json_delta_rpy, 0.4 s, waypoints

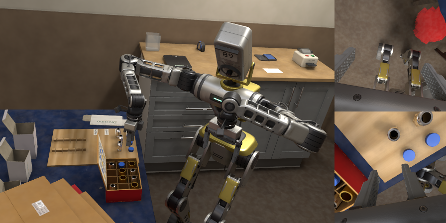R 377 -281 91, 7 -4 -100, -91 -41 -4, 38. L 376 147 263, 0 0 -100, 0 -100 0, 110. Base. Camera 1339 521 995, -72 -47 -50, -59 80 11

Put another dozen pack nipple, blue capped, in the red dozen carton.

{"right": {"position": {"x": -34.2, "y": -17.5, "z": -2.2}, "rotation": {"roll": -4.1, "pitch": 1.1, "yaw": 22.6}}, "base": {"forward": 0.3, "left": 0.0, "turn_left": 0.0}}
